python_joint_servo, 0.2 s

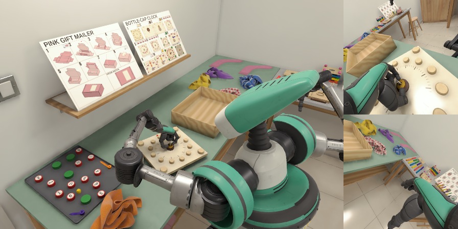R joints 125 138 -66 125 -100 96 -151, 224 -587 207, 1 2 -100, 65 -76 -1, 96, tips 15 -12 123, 21 106 124, 4 106 125, -13 107 122, -28 104 102. L joints 108 31 -96 79 128 -70 -52, 531 23 42, -20 3 -98, 11 99 0, 12, tips 18 -28 107, 17 -64 108, 6 -45 63, -10 -42 56, -22 -42 51. Torso joints 129. Base. Camera -158 595 824, 64 -54 -55, -64 -77 1
right.servo_j([2.176, 2.415, -1.154, 2.184, -1.747, 1.667, -2.631])
right.gripper.move(0.096)
right.move_thumb(0.015, -0.012, 0.123)
right.move_index(0.021, 0.106, 0.124)
right.move_middle(0.004, 0.106, 0.125)
right.move_ring(-0.013, 0.107, 0.122)
right.move_little(-0.028, 0.104, 0.102)
left.servo_j([1.884, 0.532, -1.667, 1.378, 2.239, -1.225, -0.905])
left.gripper.move(0.012)
left.move_thumb(0.018, -0.028, 0.107)
left.move_index(0.017, -0.064, 0.108)
left.move_middle(0.006, -0.045, 0.063)
left.move_ring(-0.010, -0.042, 0.056)
left.move_little(-0.022, -0.042, 0.051)
torso.move(0.129)
base.move(0.000, 0.000, 0.000)

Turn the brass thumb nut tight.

right.servo_j([2.177, 2.417, -1.155, 2.183, -1.747, 1.666, -2.633])
left.servo_j([1.865, 0.307, -1.643, 1.077, 2.275, -1.584, -1.347])
left.gripper.move(0.000)
left.move_thumb(0.018, -0.035, 0.104)
left.move_index(0.019, -0.056, 0.104)
